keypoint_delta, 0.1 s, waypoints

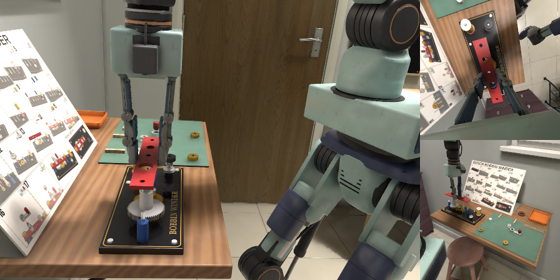R -82 214 507, 0 100 1, 100 0 6, 32. Base. Camera 1137, 3 35 94, 100 -7 0

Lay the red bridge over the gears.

R501506499505500500494500499 B500500500
